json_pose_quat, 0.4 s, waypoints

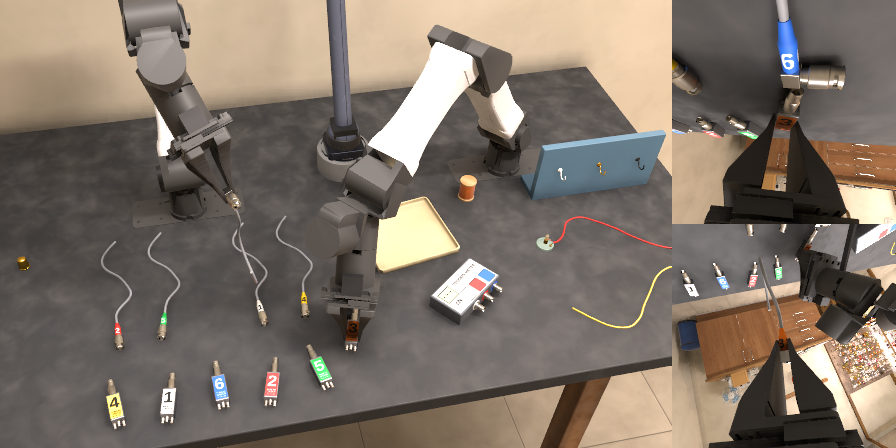R 304 -228 245, 64 37 -67, -32 92 20, 10. L 404 -69 16, 54 -18 -82, 32 95 1, 19. Camera 1065 -229 939, -69 14 -71, 20 98 0
{"right": {"position": [0.304, -0.228, 0.245], "rotation": [0.374, -0.113, 0.907, 0.158], "gripper": 0.010}, "left": {"position": [0.404, -0.069, 0.016], "rotation": [0.293, 0.157, 0.942, -0.045], "gripper": 0.019}}

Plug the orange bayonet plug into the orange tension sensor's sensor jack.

{"right": {"rotation": [0.373, -0.113, 0.907, 0.158], "gripper": 0.000}, "left": {"gripper": 0.009}}
